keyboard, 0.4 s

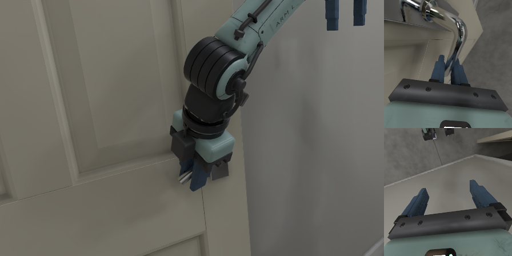R 388 74 989, 0 100 0, -85 0 -53, 94. L -28 268 581, -23 87 44, 56 49 -67, 19. Camera 1166, -3 30 95, 99 11 0

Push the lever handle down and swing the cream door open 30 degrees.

L> d13 r19 s76 k5 e7 j13 x18
